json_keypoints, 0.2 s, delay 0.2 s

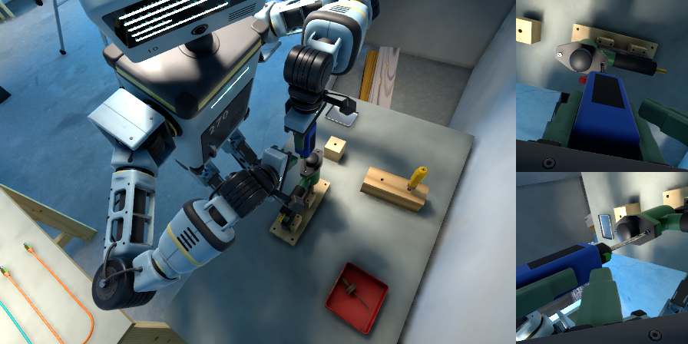R 387 -83 1111, -1 82 -57, 1 -57 -82, 0. L 390 -24 1137, -4 0 -100, 1 -100 0, 42. Base. Camera 594 -385 1673, -40 35 -85, 82 56 -15
{"right": {"points": [387.7, -181.5, 1179.1, 387.0, -77.0, 1119.3, 387.1, -88.3, 1102.9]}, "left": {"points": [394.5, -23.7, 1256.7, 390.1, -54.5, 1136.7, 389.7, 7.4, 1136.8]}, "base": [0.0, 0.0, 0.000]}

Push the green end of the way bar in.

{"right": {"points": [388.1, -181.6, 1179.1, 387.3, -77.0, 1119.3, 387.5, -88.4, 1102.9]}, "left": {"points": [395.0, -23.7, 1252.7, 390.2, -49.5, 1132.7, 389.9, 2.5, 1132.8]}}
